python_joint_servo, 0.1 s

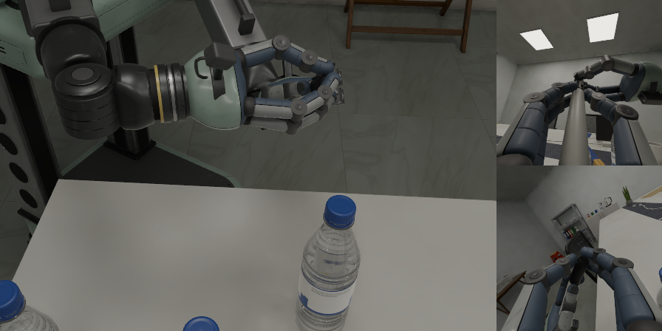R joints 36 87 95 90 -79 26, 645 -305 306, 73 68 0, 60 -64 -48, 7, tips 0 -10 146, 12 10 146, -12 18 147. L joints -35 68 169 -10 65 102, 624 -274 268, 52 -54 66, -73 -69 0, 8, tips 0 14 145, 12 -11 146, -12 -12 147. Torso joints 587. Camera 830 -766 624, -38 63 -68, 85 52 1
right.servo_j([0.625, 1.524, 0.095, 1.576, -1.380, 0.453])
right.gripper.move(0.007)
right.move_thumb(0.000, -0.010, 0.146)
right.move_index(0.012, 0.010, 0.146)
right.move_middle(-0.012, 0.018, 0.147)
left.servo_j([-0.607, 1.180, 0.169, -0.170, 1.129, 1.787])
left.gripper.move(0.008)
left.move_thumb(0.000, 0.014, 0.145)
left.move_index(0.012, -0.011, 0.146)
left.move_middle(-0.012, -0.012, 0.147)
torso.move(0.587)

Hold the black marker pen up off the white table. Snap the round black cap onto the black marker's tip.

right.gripper.move(0.000)
right.move_thumb(0.000, -0.006, 0.145)
right.move_middle(-0.012, 0.008, 0.144)
left.gripper.move(0.000)
left.move_thumb(0.000, 0.005, 0.142)
left.move_index(0.012, -0.007, 0.145)
left.move_middle(-0.012, -0.004, 0.144)
